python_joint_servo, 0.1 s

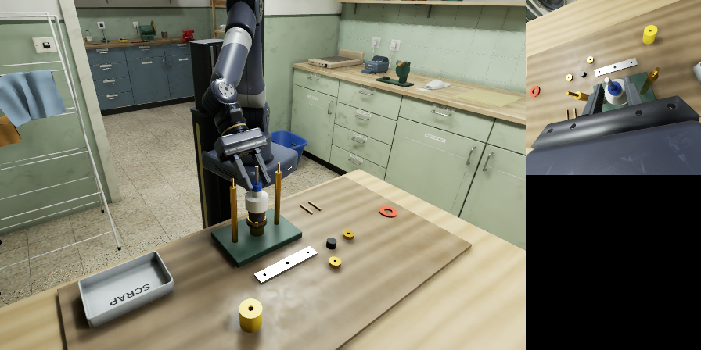R joints 58 20 100 54 39 98, 414 -348 994, 69 -15 -71, -21 -98 0, 38. Torso joints 436. Base. Camera 849 -804 1360, -59 65 -48, 73 68 1
arm.servo_j([1.004, 0.345, 1.740, 0.934, 0.677, 1.711])
arm.gripper.move(0.038)
torso.move(0.436)
base.move(0.000, 0.000, 0.000)

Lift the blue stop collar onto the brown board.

arm.servo_j([1.004, 0.345, 1.738, 0.931, 0.679, 1.715])
arm.gripper.move(0.015)
